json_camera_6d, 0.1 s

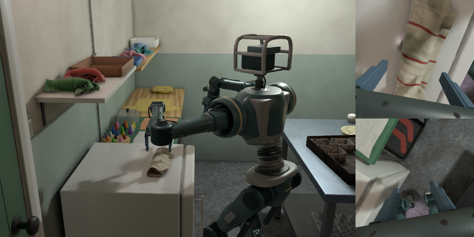R 180 -17 2033, -15 88 45, 74 -20 65, 56. L -93 148 1703, 1 95 32, 100 2 -7, 100. Base. Camera 773, 0 -95 -32
{"right": {"position": [0.180, -0.017, 2.033], "rotation": [-0.659, -0.431, 0.616, 0.737, -0.202, 0.646], "gripper": 0.056}, "left": {"position": [-0.093, 0.148, 1.703], "rotation": [0.073, -0.321, 0.944, 0.997, 0.017, -0.071], "gripper": 0.100}, "base": [0.000, 0.000, 0.000]}

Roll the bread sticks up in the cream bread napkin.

{"right": {"position": [0.180, -0.017, 2.033], "rotation": [-0.659, -0.431, 0.616, 0.736, -0.202, 0.646], "gripper": 0.056}, "left": {"position": [-0.095, 0.169, 1.713], "rotation": [0.079, -0.320, 0.944, 0.997, 0.019, -0.077], "gripper": 0.100}, "base": [0.000, 0.000, 0.000]}
